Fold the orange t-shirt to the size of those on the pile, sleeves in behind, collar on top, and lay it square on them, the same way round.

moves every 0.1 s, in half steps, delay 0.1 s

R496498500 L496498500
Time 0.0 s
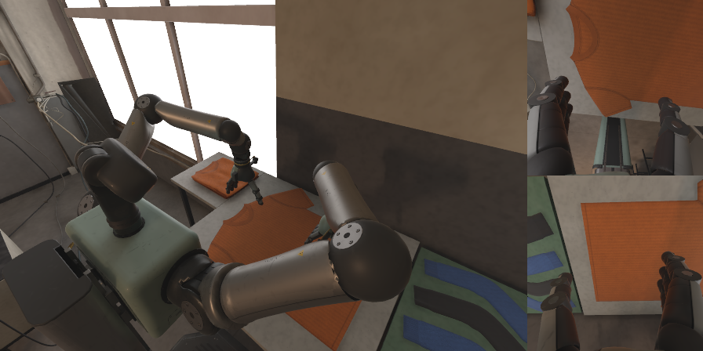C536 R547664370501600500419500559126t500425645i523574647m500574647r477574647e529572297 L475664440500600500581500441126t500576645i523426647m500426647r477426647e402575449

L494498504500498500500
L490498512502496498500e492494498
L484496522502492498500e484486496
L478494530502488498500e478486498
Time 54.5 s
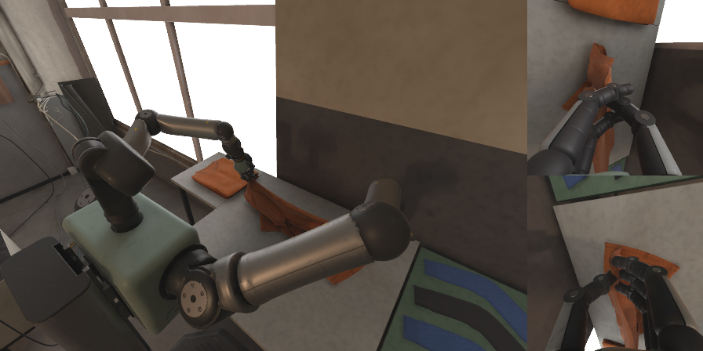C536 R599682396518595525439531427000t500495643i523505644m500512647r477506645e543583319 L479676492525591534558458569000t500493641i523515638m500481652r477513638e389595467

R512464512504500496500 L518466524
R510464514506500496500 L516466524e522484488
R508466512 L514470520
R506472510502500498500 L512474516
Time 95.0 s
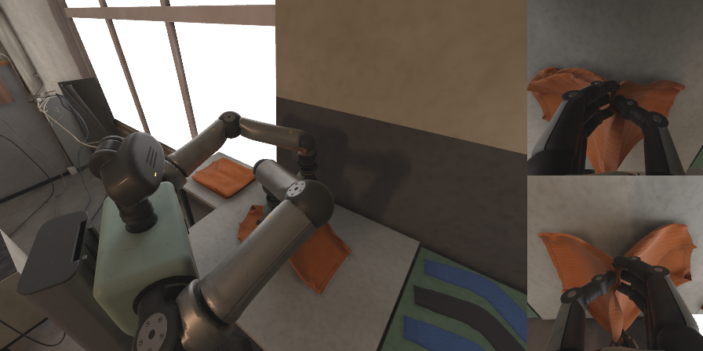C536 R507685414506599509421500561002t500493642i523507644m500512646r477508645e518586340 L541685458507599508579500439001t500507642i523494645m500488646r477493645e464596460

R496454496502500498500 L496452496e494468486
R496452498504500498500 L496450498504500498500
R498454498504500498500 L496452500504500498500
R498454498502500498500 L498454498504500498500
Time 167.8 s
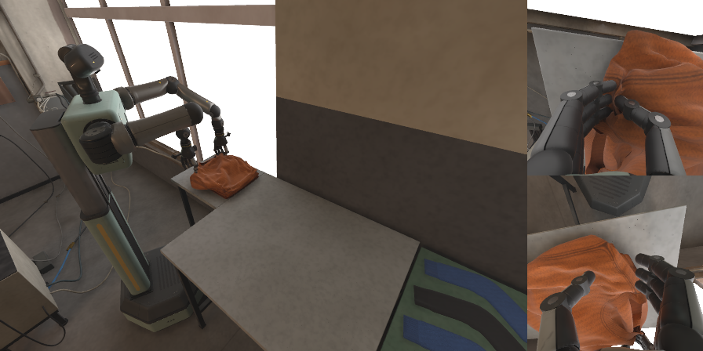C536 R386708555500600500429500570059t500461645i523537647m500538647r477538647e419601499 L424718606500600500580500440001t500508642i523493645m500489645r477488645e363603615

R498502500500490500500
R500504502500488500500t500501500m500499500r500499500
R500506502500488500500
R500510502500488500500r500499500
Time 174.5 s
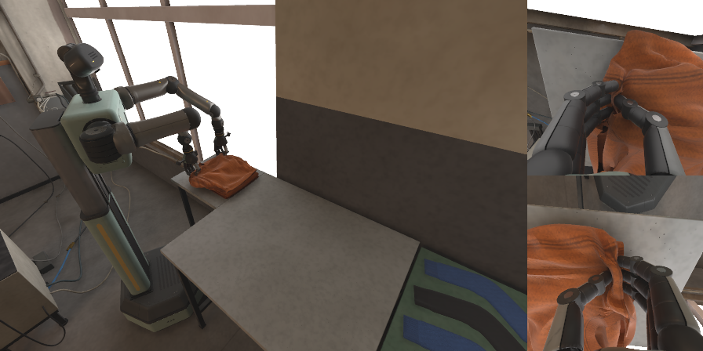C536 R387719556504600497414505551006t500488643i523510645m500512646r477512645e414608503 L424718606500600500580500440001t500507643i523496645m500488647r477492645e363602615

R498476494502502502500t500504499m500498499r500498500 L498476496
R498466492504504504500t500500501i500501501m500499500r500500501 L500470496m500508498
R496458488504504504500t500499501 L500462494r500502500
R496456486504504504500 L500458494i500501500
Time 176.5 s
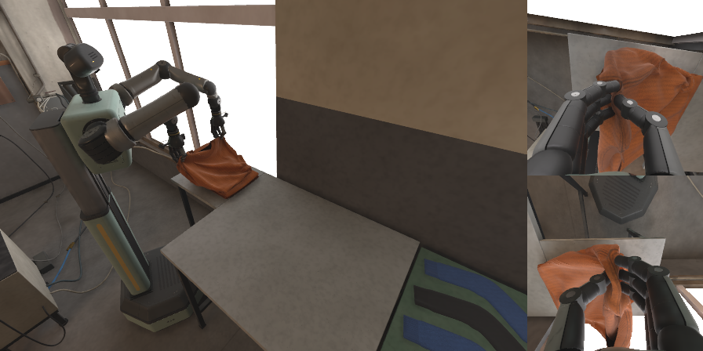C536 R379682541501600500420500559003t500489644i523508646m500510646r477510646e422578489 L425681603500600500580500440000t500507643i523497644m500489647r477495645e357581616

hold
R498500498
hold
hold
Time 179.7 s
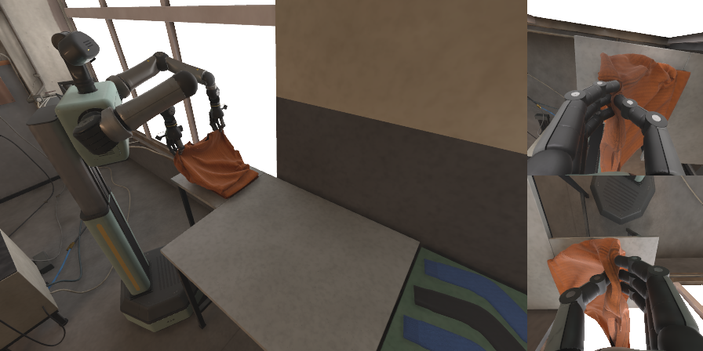C536 R379668541500600500420500559003t500489644i523508646m500510646r477510646e422564489 L425668603500600500580500440000t500507643i523497644m500489647r477495645e357568616

R500458496e502460498 L500458496e506462496
R498460496e502462498 L498458496e506464496
R498460498e502462498 L498458496e504464498
R498460498e502462500 L498460498e504464498
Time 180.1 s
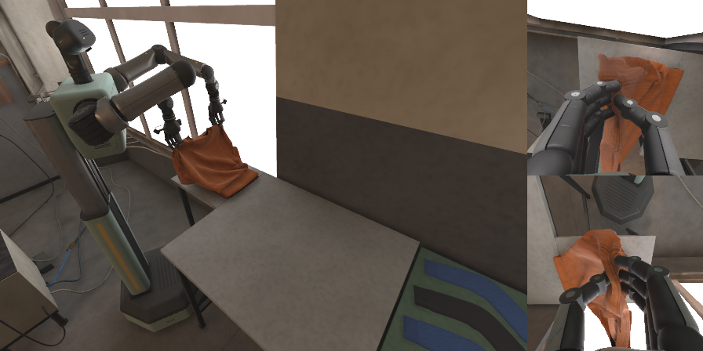C536 R379659540500600500420500559003t500489644i523508646m500510646r477510646e422556489 L425659603500600500580500440000t500507643i523497644m500489647r477495645e357559616

R498458498e502460498 L498458498e506462498
R498460496e502460498 L498458498e506462496
R498460496e502462498 L498458496e506462496
R498466496e502466500 L498466496e506468496
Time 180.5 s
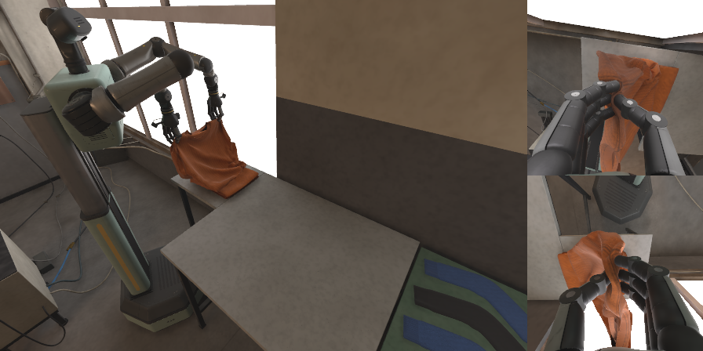C536 R379651541500600500420500559003t500489644i523508646m500510646r477510646e421547489 L425651603500600500580500440000t500507643i523497644m500489647r477495645e357550616

R498478496e502476502 L498478496e508476498
hold
hold
R500498498 L500498498
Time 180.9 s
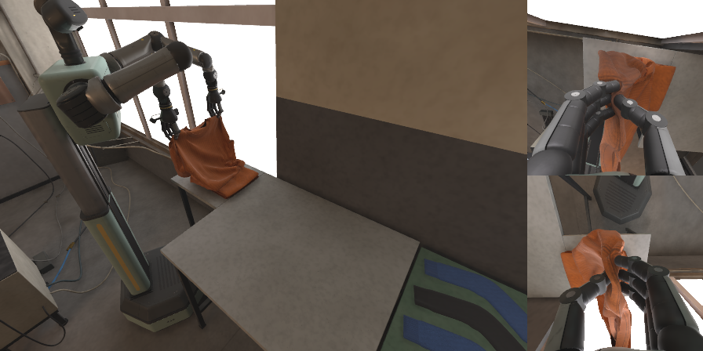C536 R379647540500600500420500559003t500489644i523508646m500510646r477510646e422544490 L425647603500600500580500440000t500507643i523497644m500489647r477495645e357547616

hold
hold
hold
hold
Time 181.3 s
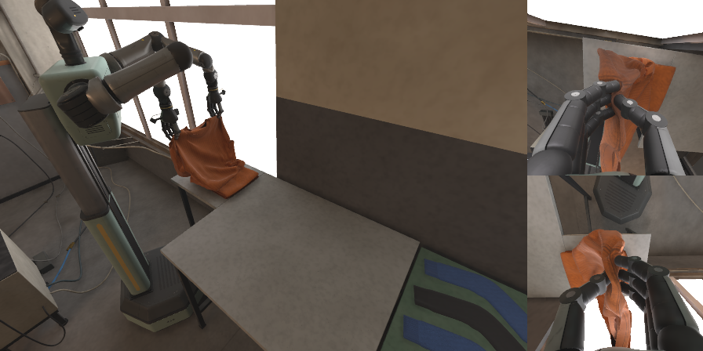C536 R379647541500600500420500559003t500489644i523508646m500510646r477510646e422544489 L425647603500600500580500440000t500507643i523497644m500489647r477495645e357547616

hold
hold
hold
hold
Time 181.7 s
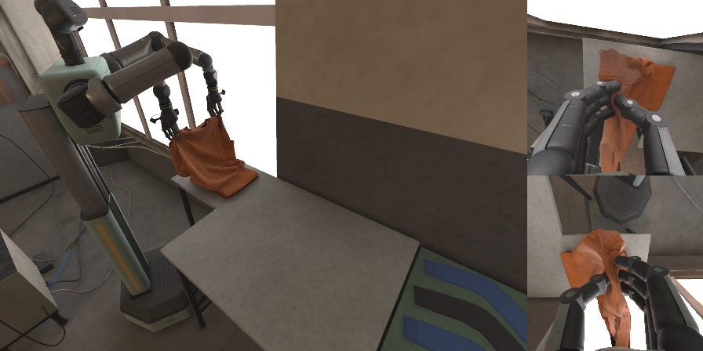C536 R379647541500600500420500559003t500489644i523508646m500510646r477510646e422544489 L425647603500600500580500440000t500507643i523497644m500489647r477495645e357547616

hold
hold
hold
hold
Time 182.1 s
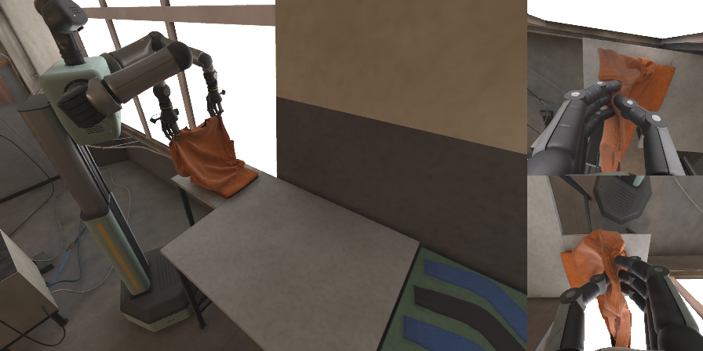C536 R379647541500600500420500559003t500489644i523508646m500510646r477510646e422544489 L425647603500600500580500440000t500507643i523497644m500489647r477495645e357547616

hold
hold
hold
hold
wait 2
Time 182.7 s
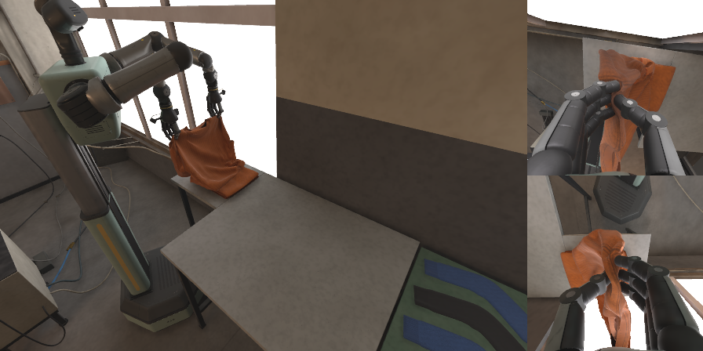C536 R379647541500600500420500559003t500489644i523508646m500510646r477510646e422544489 L425647603500600500580500440000t500507643i523497644m500489647r477495645e357547616

hold
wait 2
R500494496 L498492496
R502486494 L498484496500498498500
R506480490502498498500 L500478496500496498500
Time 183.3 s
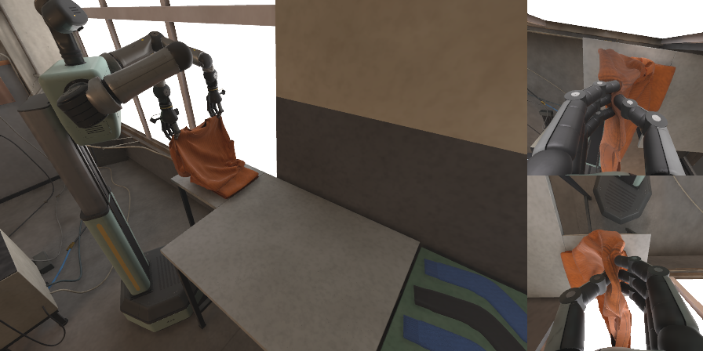C536 R379647540500600500420500559003t500489644i523508646m500510646r477510646e422543489 L425646603500600500580500441000t500507643i523497644m500489647r477495645e357546616

R506476488502496496500 L500474494502496498500
R510470488502496496500 L500468494502496496500
R512466486500494496500 L500464494502496496500
R514460484500494494500 L500458494502494496500
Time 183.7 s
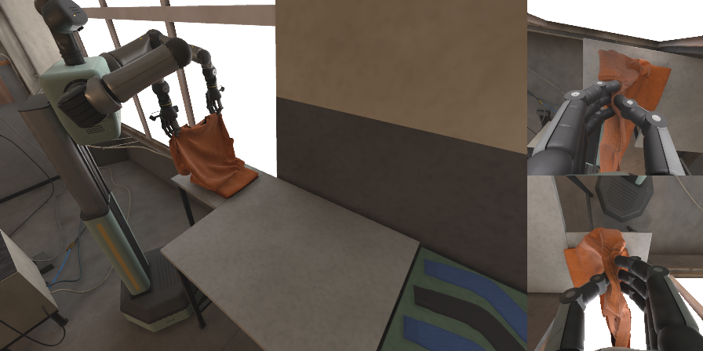C536 R382641539503600501418501557003t500489644i523508646m500510646r477510646e422538485 L426641602503600501582498443000t500507643i523497644m500489647r477495645e355543617

R514456484502494494500e490450476 L500454494502492494500
R516452482502492494500e484436470 L498448494502492494500
R516448482502492494500e486444466 L498444494502492494500
R516448480500492494500 L498444494502492494500
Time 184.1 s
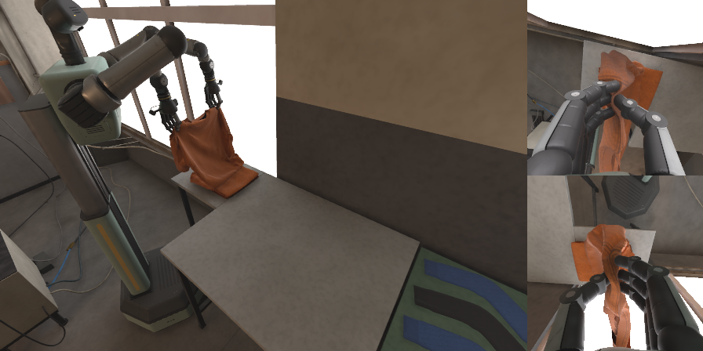C536 R385631536507600503415505552003t500489644i523508646m500510646r477510646e420527479 L426630602507600503585496448000t500507643i523497644m500489647r477495645e351539617

R518448480500492494500 L500446494502492494500e486468494
R518446482502492494500 L500446494502492494500e486458488
R518448482502492494500 L498446494502492494500e486464490
R518446482502492494500e486460462 L498444496502492494500
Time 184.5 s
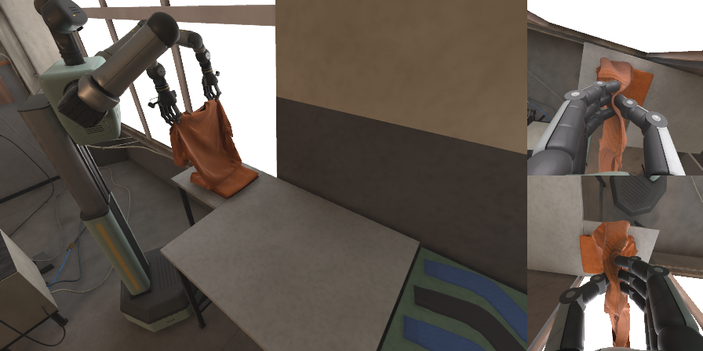C536 R390620533511599504412508547003t500489644i523508646m500510646r477510646e419519471 L426619601511599505588492453000t500507643i523497644m500489647r477495645e347531616

R516446484502492494500e472446458 L496444496502492494500
R514446484500492494500e472452458 L496444496502492494500e484470490
R514444482500492494500e482466460 L496444496502490492500e484462484
R516444482502492492500e488474460 L498442494502490492500e484466486
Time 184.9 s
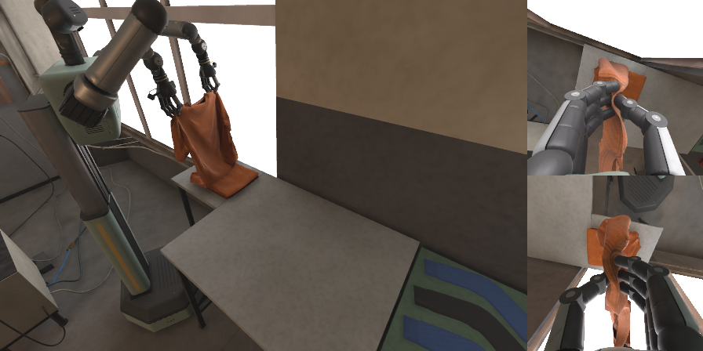C536 R394609530515599506410512542003t500489644i523508646m500510646r477510646e413509462 L426607601516598507590488458000t500507643i523497644m500489647r477495645e343524614

R518446482502492492500e488476462 L498444494502492494500e488474488
R516448484500492494500e484476466 L498446494500492494500e484472488
R516446486500492492500e468466466 L496446498498490492500e478468486
R514446486498490492500e456458464 L492446498498490492500e478474490
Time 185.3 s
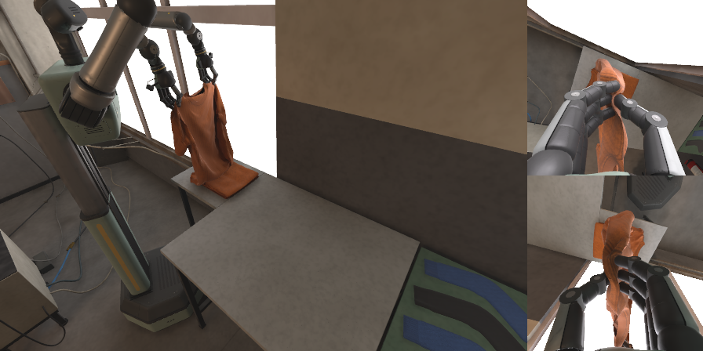C536 R398597527520598508408516536003t500489644i523508646m500510646r477510646e409503453 L426596601521597508592483465000t500507643i523497644m500489647r477495645e338517612

R512446486498490492500e462466468 L490446498500492492500e480482494
R514446488498490492500 L490444498498492492500
R516446488498490492500 L492446498498490492500
R518446488498492490500 L492446498498490492500e478478490
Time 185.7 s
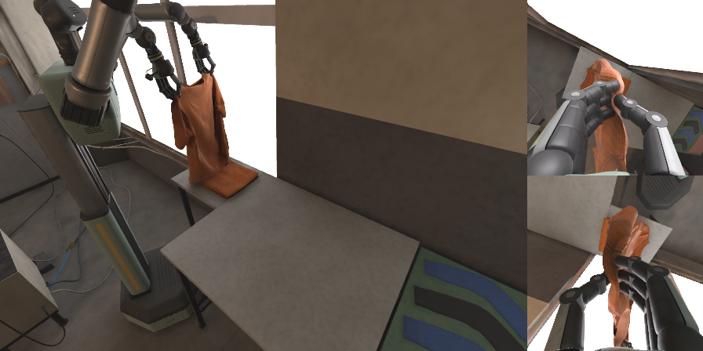C536 R402585524526596509407522529003t500489644i523508646m500510646r477509646e402497446 L425584601526596509593477471000t500507643i523497644m500489647r477495645e333514611

R516446488498492490500 L490446498498490492500e474470484
R516444488498490492500 L486444498500490492500e474474486
R514444488498490492500 L484444498500490492500e478482490
R514446490498490490500 L486446498498490492500e480488494
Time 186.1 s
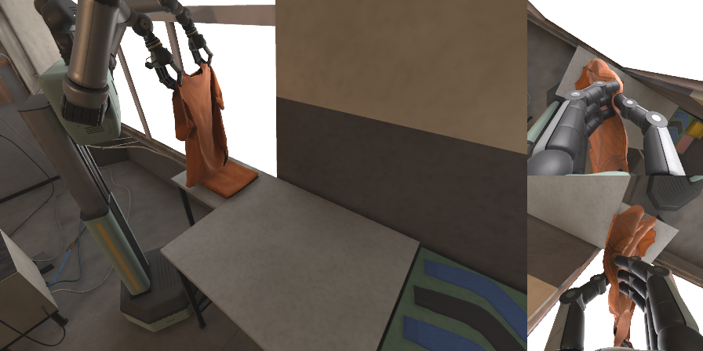C536 R406573523531595510407528521003t500489644i523508646m500510646r477509646e396493441 L423572601531594510593471479000t500507643i523497644m500489647r477495645e326508608

R514446490498490490500 L486448500498490492500e480488494
R516448492498492492500 L486450502498492492500
R514452492500492492500 L486454500498492492500
R510458492500492494500 L488458500500492494500
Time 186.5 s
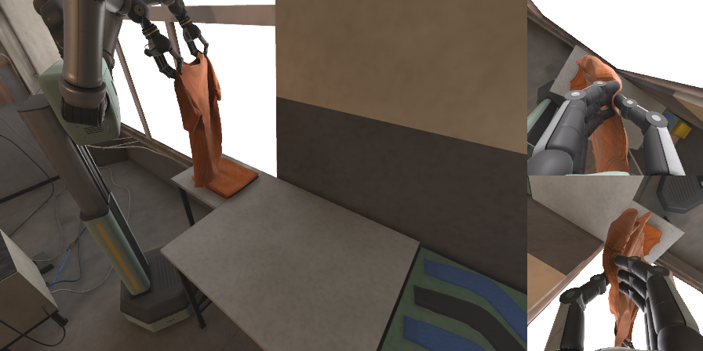C536 R410562521536593511407535515003t500489644i523508646m500510646r477509646e391490438 L420561602537592511593465486000t500506643i523497644m500489647r477495645e321506608

R510462492498494494500 L490462500500494496500
R508468492498494494500e474490494 L490468496500494496500
R506472494e470488492 L490474498500494496500
R504478496500496496500e476490492 L492478498
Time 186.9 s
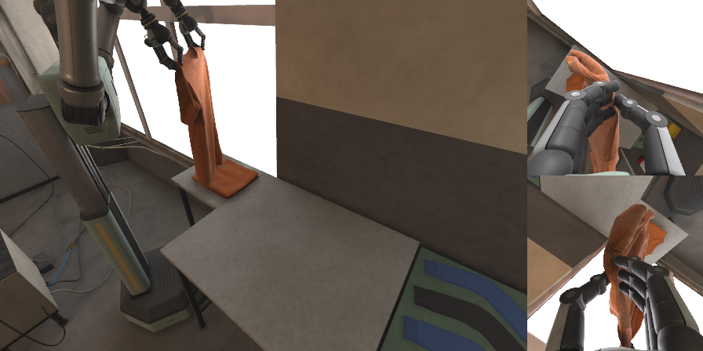C536 R413554520540591512408539509003t500489644i523508646m500510646r477509646e385488436 L418554602539591512592462491000t500506643i523497644m500489647r477495645e319505606

R502484496e480492496 L494482498500498498500
R500492496e490496498
R500496496e498500500
hold
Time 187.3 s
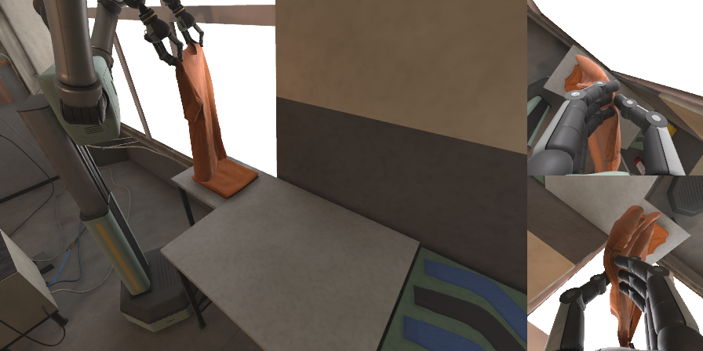C536 R413552520541590512409540508003t500489644i523508646m500510646r477509646e382487435 L418552603540591513592461492000t500506643i523497644m500489647r477495645e318504606

hold
hold
L496496496500500498500
hold
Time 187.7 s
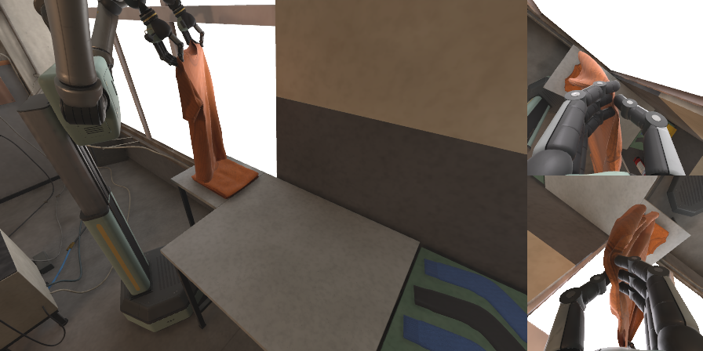C536 R414552520541591512409540508003t500489644i523508646m500510646r477509646e382487435 L418552603540591513592461492000t500506643i523497644m500489647r477495645e318504606

R494498496
hold
hold
hold
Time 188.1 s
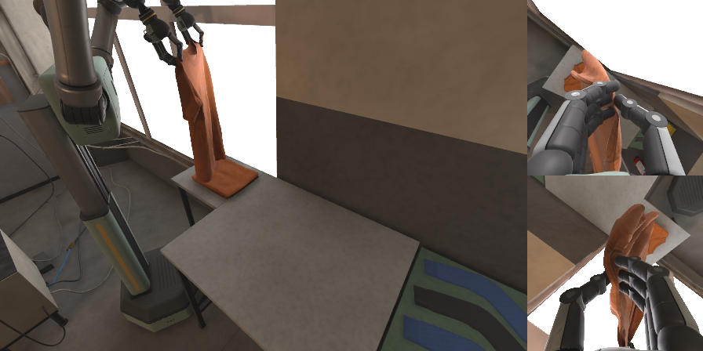C536 R413552520541590512409540508003t500489644i523508646m500510646r477509646e382487435 L418552603541590513591460492000t500506643i523497644m500489647r477495645e318504606

hold
hold
hold
hold
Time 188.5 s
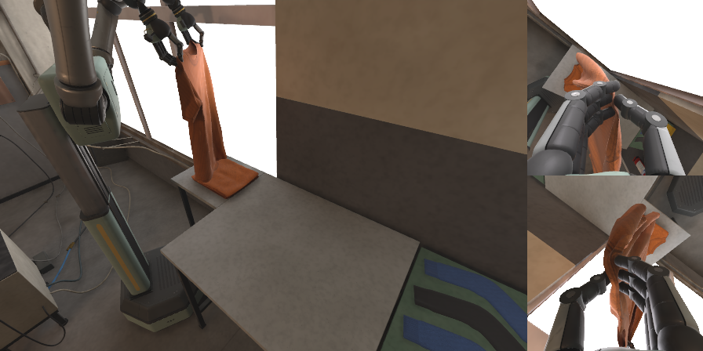C536 R413552520541591512409540508003t500489644i523508646m500510646r477509646e382487435 L418552603541590513591460492000t500506643i523497644m500489647r477495645e318504606

hold
hold
hold
hold
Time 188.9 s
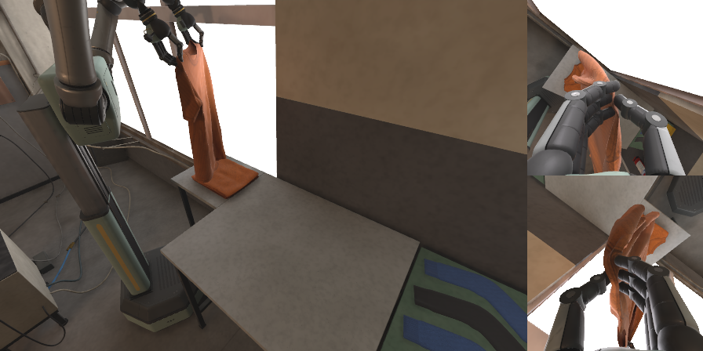C536 R413552520541590512409540508003t500489644i523508646m500510646r477509646e382487435 L418552603541590513591460492000t500506643i523497644m500489647r477495645e318504606

hold
hold
hold
hold
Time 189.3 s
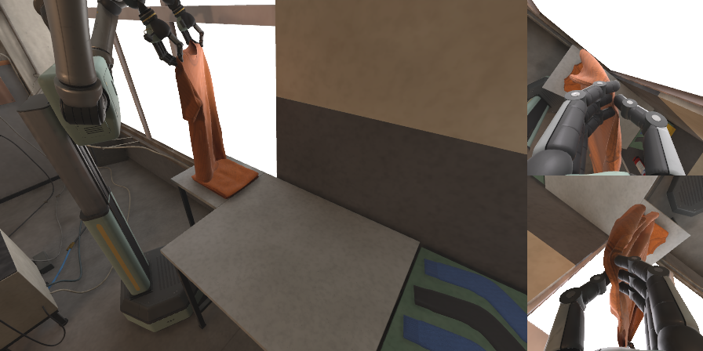C536 R413552520541590512409540508003t500489644i523508646m500510646r477509646e382487435 L418552603541590513591460492000t500506643i523497644m500489647r477495645e318504606

hold
hold
hold
hold
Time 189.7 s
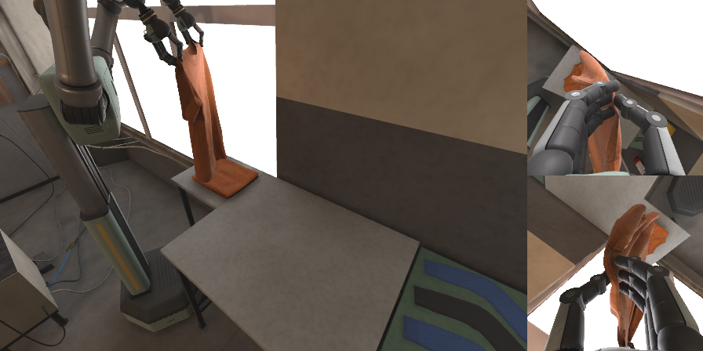C536 R413552520541590512409540508003t500489644i523508646m500510646r477509646e382487435 L418552603541590513591460492000t500506643i523497644m500489647r477495645e318504606

hold
hold
hold
hold
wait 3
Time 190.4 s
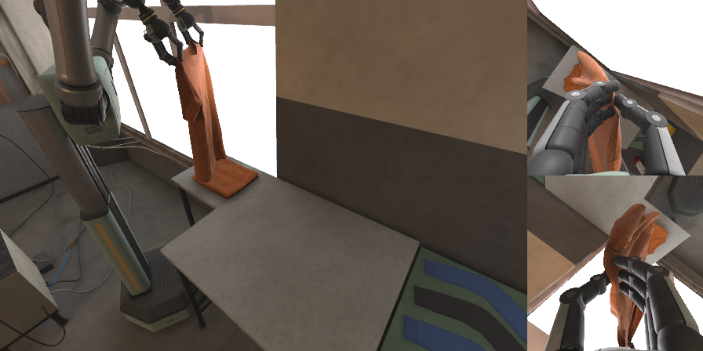C536 R413552520541590512409540508003t500489644i523508646m500510646r477509646e382487435 L418552603541590513591460492000t500506643i523497644m500489647r477495645e318504606

hold
hold
B500500498
B500500490
B500500477
